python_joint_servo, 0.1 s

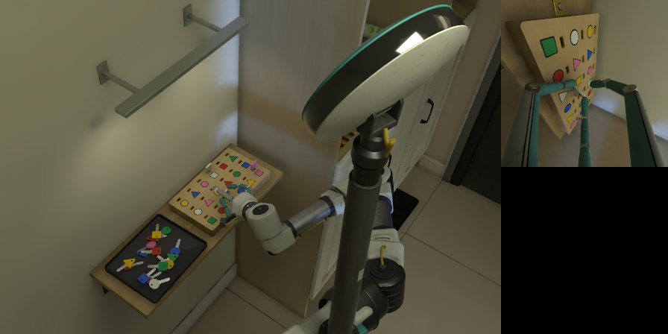R joints 82 50 -96 136 14 -93 116, 642 -167 71, 85 -14 -51, 42 -40 82, 35, tips 0 -26 200, 17 10 199, -22 14 200. Torso joints 299. Base. Camera -318 538 1514, 51 -43 -74, -62 -78 3
arm.servo_j([1.424, 0.873, -1.672, 2.368, 0.240, -1.621, 2.025])
arm.gripper.move(0.035)
arm.move_thumb(0.000, -0.026, 0.200)
arm.move_index(0.017, 0.010, 0.199)
arm.move_middle(-0.022, 0.014, 0.200)
torso.move(0.299)
base.move(0.000, 0.000, 0.000)

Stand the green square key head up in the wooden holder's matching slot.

arm.servo_j([1.533, 0.812, -1.683, 2.373, 0.422, -1.691, 1.772])
arm.gripper.move(0.041)
arm.move_thumb(0.000, -0.028, 0.200)
arm.move_index(0.023, 0.013, 0.199)
arm.move_middle(-0.025, 0.014, 0.200)
